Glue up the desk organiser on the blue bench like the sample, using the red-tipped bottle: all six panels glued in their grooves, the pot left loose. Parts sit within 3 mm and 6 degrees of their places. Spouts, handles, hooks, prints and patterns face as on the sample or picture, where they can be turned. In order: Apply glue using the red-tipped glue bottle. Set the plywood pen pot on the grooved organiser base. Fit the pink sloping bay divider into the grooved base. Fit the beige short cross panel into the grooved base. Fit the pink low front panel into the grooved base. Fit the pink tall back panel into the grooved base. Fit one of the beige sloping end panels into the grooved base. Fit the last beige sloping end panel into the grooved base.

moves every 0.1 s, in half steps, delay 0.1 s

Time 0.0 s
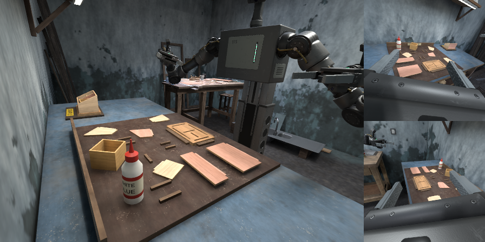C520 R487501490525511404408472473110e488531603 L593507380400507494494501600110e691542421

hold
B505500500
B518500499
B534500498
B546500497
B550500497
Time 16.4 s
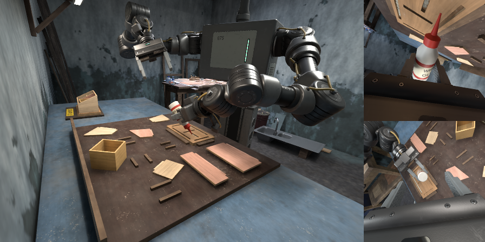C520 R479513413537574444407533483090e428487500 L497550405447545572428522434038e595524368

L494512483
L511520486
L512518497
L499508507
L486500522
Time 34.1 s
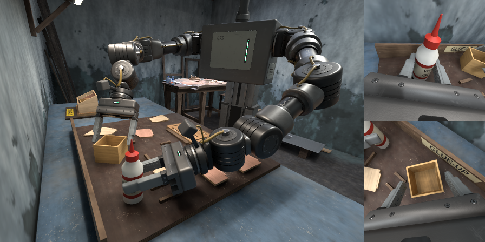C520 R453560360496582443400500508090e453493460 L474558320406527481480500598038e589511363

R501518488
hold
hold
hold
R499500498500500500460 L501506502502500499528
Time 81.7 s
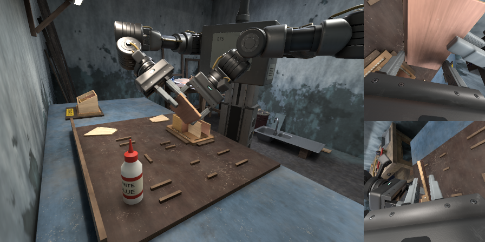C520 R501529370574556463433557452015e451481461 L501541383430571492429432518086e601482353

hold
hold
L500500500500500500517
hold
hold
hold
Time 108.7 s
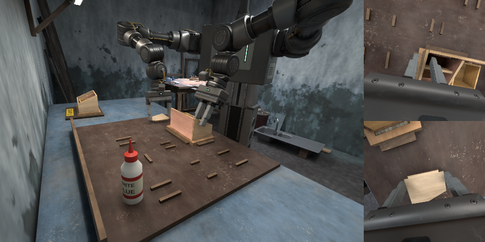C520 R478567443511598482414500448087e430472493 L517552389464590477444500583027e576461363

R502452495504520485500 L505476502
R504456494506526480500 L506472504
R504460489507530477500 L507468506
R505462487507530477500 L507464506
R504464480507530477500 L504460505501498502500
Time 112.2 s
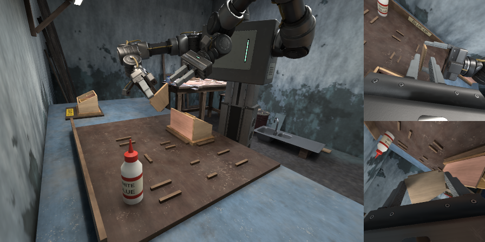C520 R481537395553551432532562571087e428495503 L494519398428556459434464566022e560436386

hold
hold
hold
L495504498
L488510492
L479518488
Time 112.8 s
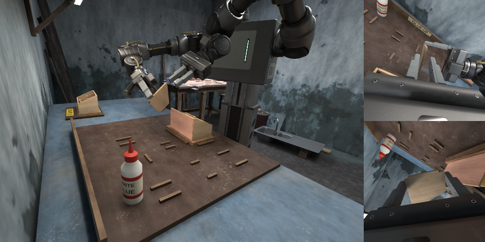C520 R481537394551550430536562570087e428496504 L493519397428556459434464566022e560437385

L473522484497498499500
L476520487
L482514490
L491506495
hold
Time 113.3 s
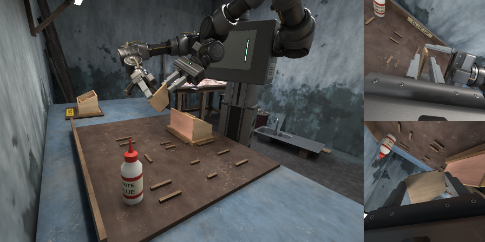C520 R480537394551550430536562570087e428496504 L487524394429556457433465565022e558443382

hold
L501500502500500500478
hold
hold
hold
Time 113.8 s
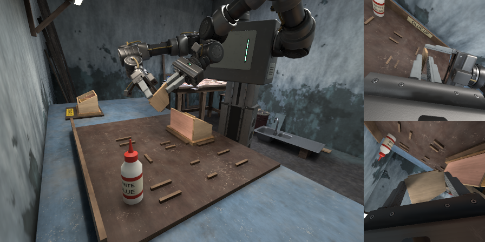C520 R481537394551550430536562570087e428496504 L487524394429556457433465565006e558443382

R500498500502500499517
hold
hold
hold
R499500503
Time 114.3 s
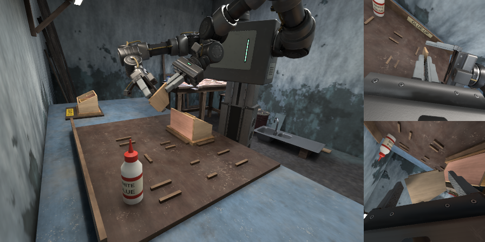C520 R481537394552550430536561571104e428496503 L487524394429556458433465565005e558443382

R495494509
R487486519
R477470530 L502498504502502495500
R467458544 L503496507503506488500
R456448549 L503494516504510480500
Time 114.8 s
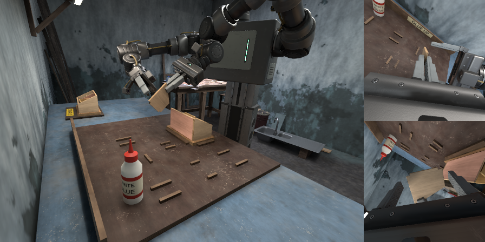C520 R478534398552550430536561571104e427494507 L487524394429557458433465566005e559443382

R446446551 L506492528507512473500
R433462557e489466567 L507488541507512468500
R427480562e492476570 L510486550508514465500
R436494553e497484561 L511486559508514465500
R457500535 L511486563508514465500e490466535
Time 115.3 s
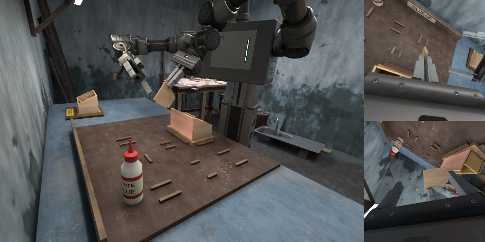C520 R463524412551550430536561571104e424486524 L488522402441575468433478571005e561437384

R479502516 L513490562510514465500e484470538
L514492560510514465500
L513498553509514467500
L512504550509514467500
L510514537507514468500
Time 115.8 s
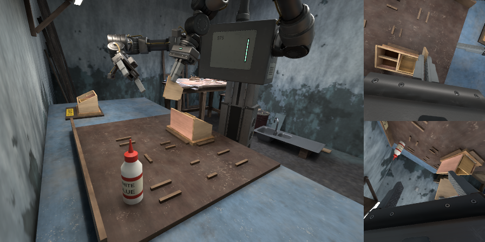C520 R457524416552550431536561571104e424485529 L492520417464591481438492578005e557430393

L508526527507512473500
L507542515504508480500
L504556505504504489500
L503566501
L502570499
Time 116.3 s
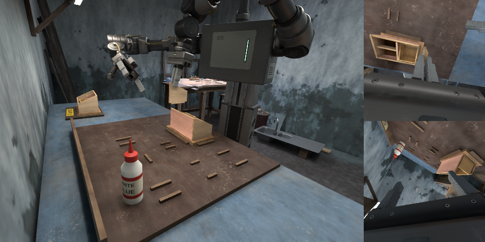C520 R457524416552550431536561571104e424485529 L493528424482598488444500583005e550435397

L501568497
L501564497
L503554497
L506542493e494522496
L507524490e498512496
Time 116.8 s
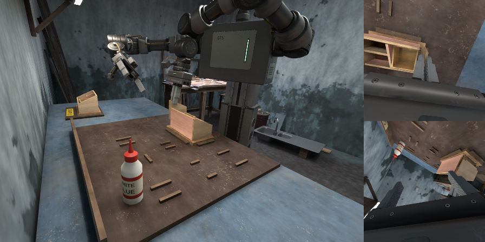C520 R457524416552550431536561571104e424485529 L494545423483598489444500583005e546448395

L507514492
hold
hold
L500500500
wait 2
L501498497
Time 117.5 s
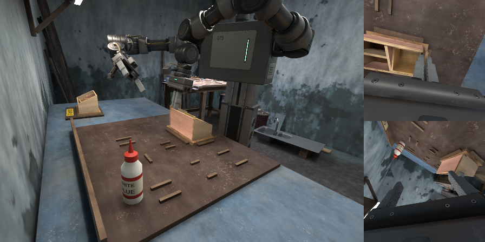C520 R457524416552550431536561571104e424485529 L495548422482598489444499583005e546449394

L502500495
L502502495499498498500
L501504497
L500506500
L500508500
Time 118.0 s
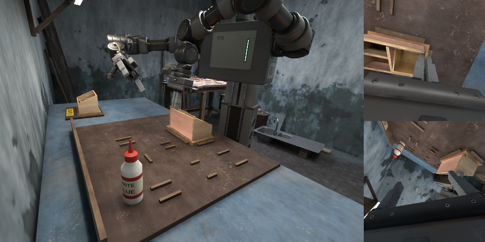C520 R457524416552550431536561571104e424485529 L495549421483598488443500582005e546450394

L502510499
L502510499
hold
L500506500
hold
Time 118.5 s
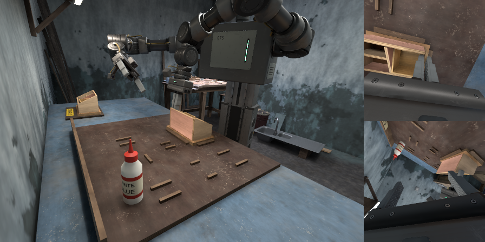C520 R457524416552550431536561571104e424485529 L495551421483598488443500582005e545451393

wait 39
L500504500
L500502500
L500498500
L500496500
L500494500
hold
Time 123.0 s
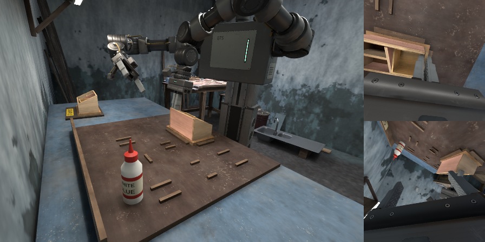C520 R457524416552550431536561571104e424485529 L495550421483598488443500582005e545451393

hold
hold
hold
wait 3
L500504500
L500508500
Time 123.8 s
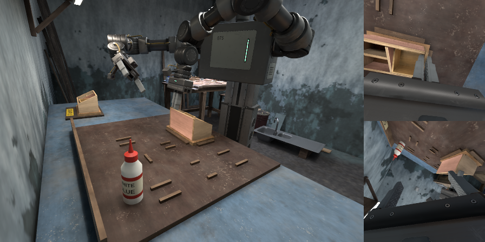C520 R457524416552550431536561571104e424485529 L495550421483598488443500582005e545451394

L500508500
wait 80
L502502499
L502498499
L502496499
L500494500
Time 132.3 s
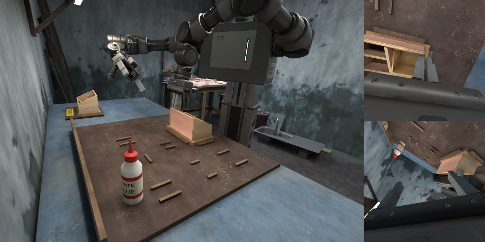C520 R457524416552550431536561571104e424485529 L495551421483598488443500582005e545451393

hold
L501496502
hold
hold
hold
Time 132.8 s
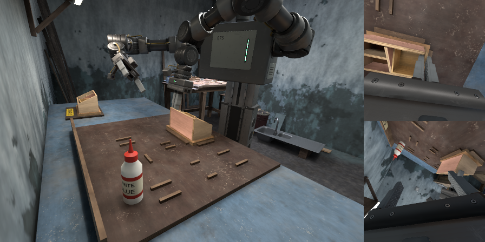C520 R457524416552550431536561571104e424485529 L495550421483598488443500582005e545451393

L501500502
L500502500
hold
L500502500
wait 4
L502502499
hold
hold
L502502499500500500512
hold
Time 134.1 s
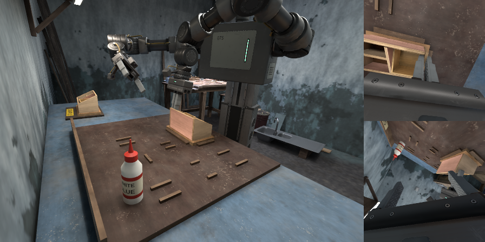C520 R457524416552550431536561571104e424485529 L495551421483598488443500582005e545451393

hold
hold
L503492501
L503480501
L505462502
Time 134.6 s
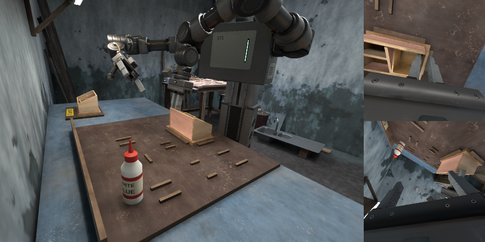C520 R457524416552550431536561571104e424485529 L495550421483598488443500582017e545451393

L510442502
L519434494
L535438480e542446481
L544454471
L542470468
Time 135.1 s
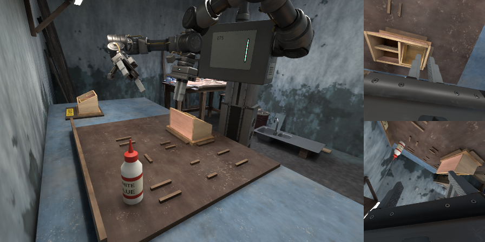C520 R457524417552550430536561571104e424485529 L498539420483598488443500582017e551441391

L529486476500500500500
hold
L504500498
hold
L500500500
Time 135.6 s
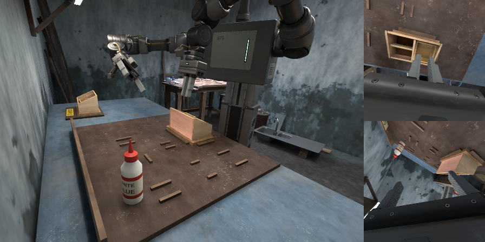C520 R457524416552550431536561571104e424485529 L505533415483598488444500583017e558437387

hold
hold
hold
hold
hold
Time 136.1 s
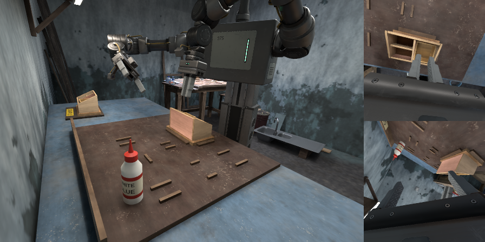C520 R457524416552550431536561571104e424485529 L505533415483598488443500582017e558437387

hold
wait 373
L502494499500500500540
L503488497500500500540
L506480493500500500540
L507474490500500500540
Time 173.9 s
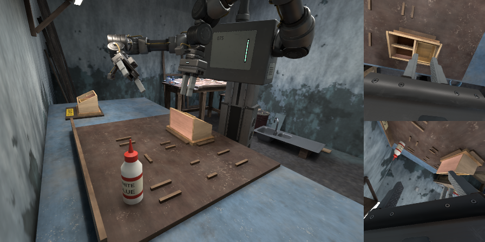C520 R457524416552550431536561571104e424485529 L505532414483598488443500582036e558436387

L508470490500500500540
L508470490500500500540
L507476490500500500528
L505486496
L501492497
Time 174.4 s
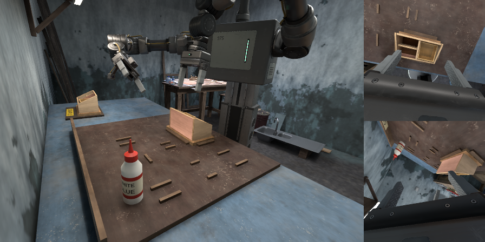C520 R457524416552550431536561571104e424485529 L507525412483598488443500582100e563432385

hold
hold
hold
hold
hold
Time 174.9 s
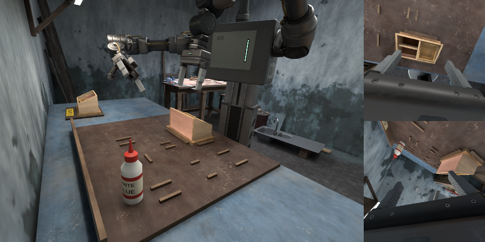C520 R457524416552550431536561571104e424485529 L507524412483598488443500582100e563431385

hold
hold
hold
hold
hold
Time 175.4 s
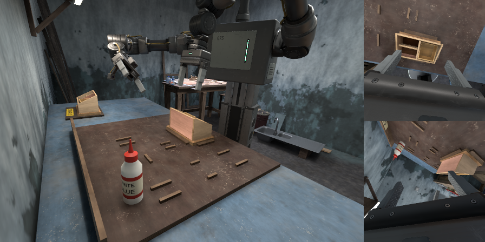C520 R457524416552550431536561571104e424485529 L507524412483598488443500582100e563431385

done
